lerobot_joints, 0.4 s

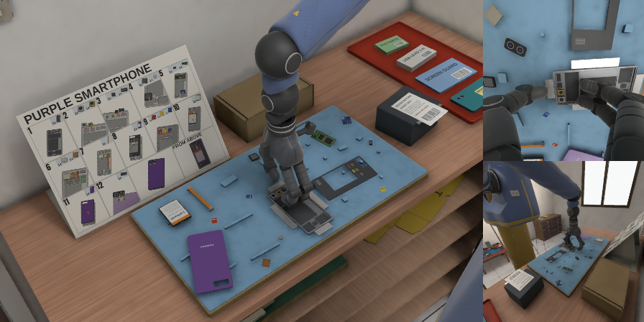R joints 98 21 -115 111 -66 -1 12, 659 -15 40, 0 0 -100, -97 24 0, 52, tips 0 -38 163, 15 37 165, -15 36 165. Torso joints 704. Camera -46 645 1034, 58 -45 -68, -67 -74 -8
{"j1.pos": 98.4, "j2.pos": 20.8, "j3.pos": -115.4, "j4.pos": 110.8, "j5.pos": -66.2, "j6.pos": -0.8, "j7.pos": 11.8, "grip.pos": 34, "thumb_x.pos": 0.0, "thumb_y.pos": -37.9, "thumb_z.pos": 163.1, "index_x.pos": 15.2, "index_y.pos": 37.1, "index_z.pos": 165.3, "middle_x.pos": -15.2, "middle_y.pos": 35.7, "middle_z.pos": 164.8, "t1.pos": 703.7}

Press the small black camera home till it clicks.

{"j1.pos": 99.1, "j2.pos": 20.6, "j3.pos": -116.2, "j4.pos": 112.4, "j5.pos": -65.7, "j6.pos": -1.0, "j7.pos": 10.1, "grip.pos": 37, "thumb_x.pos": 0.0, "thumb_y.pos": -39.7, "thumb_z.pos": 163.8, "index_x.pos": 15.2, "index_y.pos": 39.1, "index_z.pos": 166.2, "middle_x.pos": -15.2, "middle_y.pos": 38.5, "middle_z.pos": 165.9, "t1.pos": 703.0}
